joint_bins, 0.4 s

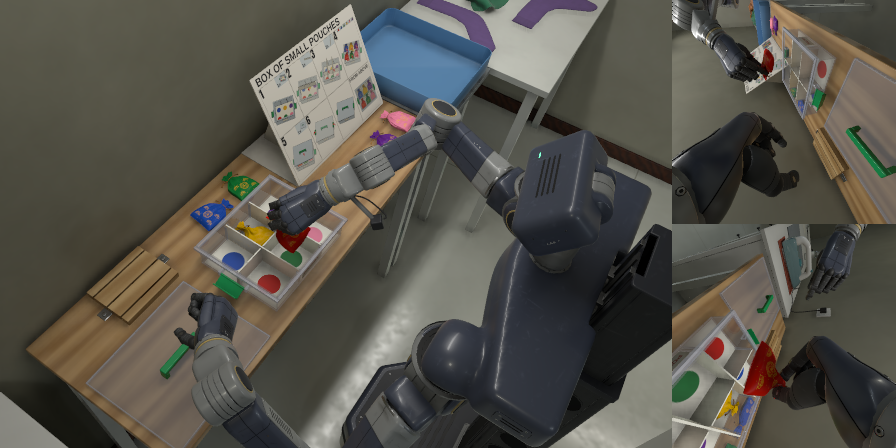R joints 16 92 -71 99 61 -64 -13, 509 87 176, 66 -2 -75, 7 100 4, 0, tips 13 32 126, 17 49 125, 6 44 70, -10 41 62, -21 40 56. L joints 71 60 -33 100 91 -89 -92, 495 359 193, 81 8 -58, -10 100 0, 24, tips 15 -20 124, 15 -74 126, 6 -43 74, -10 -40 66, -21 -39 60. Torso joints 423. Base. Camera 97 636 1086, 28 -54 -79, -83 -55 9

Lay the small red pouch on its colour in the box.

102 126 115 110 113 134 145 0 128 128 128 128 128 128 128 128 128 128 128 128 128 128 128 127 132 129 127 129 127 131 64 128 128 128 128 128 128 128 128 128 128 128 128 128 128 128 123 128 128 128
